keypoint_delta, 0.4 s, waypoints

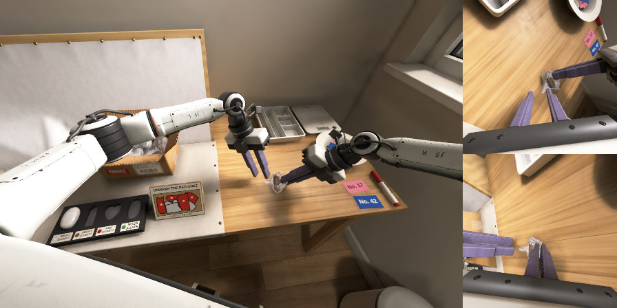R 190 506 333, -55 82 16, 79 57 -22, 5. L 101 480 345, 39 89 -24, 76 -46 -46, 34. Base. Head 15 48. Camera 529, 0 74 67, 100 0 0

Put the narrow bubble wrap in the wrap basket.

R500501500504503498497497500 L528517507491500485497500494 B500500500
